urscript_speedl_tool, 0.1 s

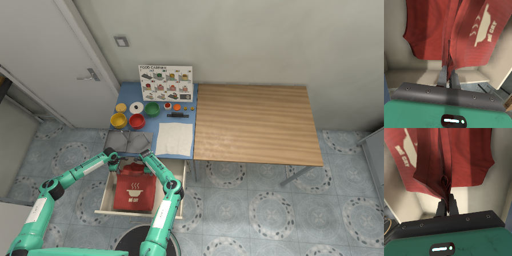R -364 1478 385, -1 95 -32, 4 32 95, 7. L -609 1476 401, -2 95 -33, -4 -33 -94, 7. Base. Camera 1625, -4 89 45, 100 5 0

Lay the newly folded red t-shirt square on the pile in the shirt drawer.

speedl(in_tool([0.001, 0.045, 0.038, -0.28, 0.04, -0.01]), a=5) # right
rq_move(242) # right
speedl(in_tool([0.001, -0.042, 0.030, 0.28, 0.05, 0.01]), a=5) # left
rq_move(238) # left
set_base([0.000, 0.000, 0.00])
